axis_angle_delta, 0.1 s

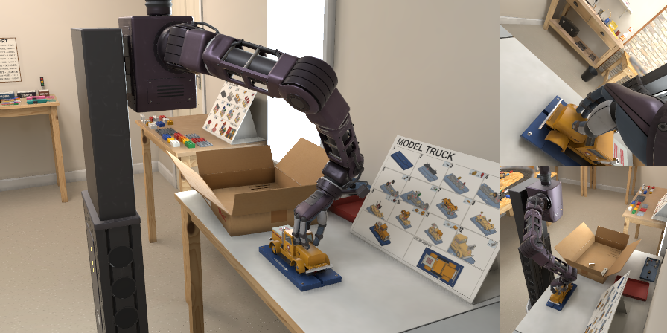R 283 -351 86, 0 0 -100, -100 -1 0, 13, tips 13 26 105, 20 52 105, 5 52 105, -8 34 55, -18 33 50. Base. Camera -269 -1260 575, 39 88 -28, 91 -41 -1

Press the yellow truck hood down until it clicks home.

position: 0.0 0.0 0.0; gripper: 1.2; thumb: 0.0 0.0 0.0; index: 0.0 -0.1 0.0; middle: 0.0 0.0 0.0; ring: 0.0 0.1 0.0; little: 0.0 0.0 0.0
